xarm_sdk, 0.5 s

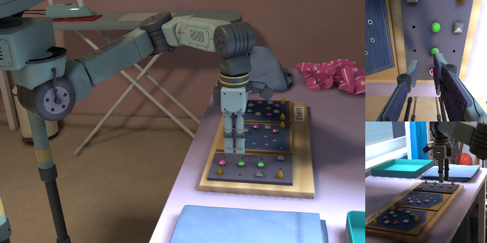R 693 -25 78, 0 0 -100, -3 -100 0, 25. Camera 761 -971 556, -18 90 -40, 98 17 -6
arm.set_servo_cartesian([693.0, -25.4, 78.0, -179.9, -0.1, -1.9])
arm.set_gripper_position(175)

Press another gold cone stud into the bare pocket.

arm.set_servo_cartesian([662.5, -80.0, 72.2, -180.2, 0.1, -1.9])
